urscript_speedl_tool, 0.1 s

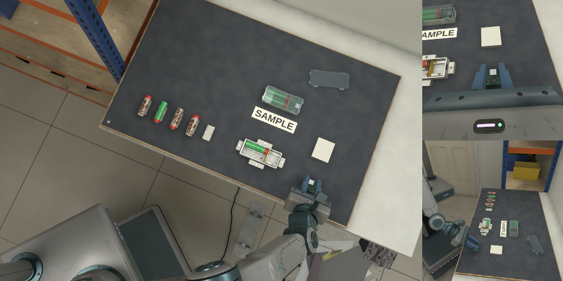R 279 1302 126, 30 65 70, 92 -1 -39, 23. Camera 1347, 0 98 18, 100 0 0

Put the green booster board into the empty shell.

speedl(in_tool([-0.006, 0.007, 0.009, 0.00, 0.00, 0.00]), a=5)
rq_move(203)
